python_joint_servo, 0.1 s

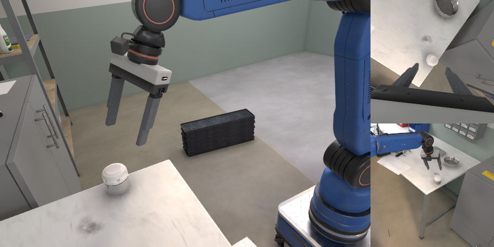R joints 10 8 86 -1 62 -41, 988 -197 163, 39 -8 -92, 47 -84 27, 90. Camera 1050 321 442, -33 -81 -49, -90 43 -10
arm.servo_j([0.171, 0.146, 1.493, -0.009, 1.087, -0.718])
arm.gripper.move(0.090)

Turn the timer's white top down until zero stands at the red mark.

finish()
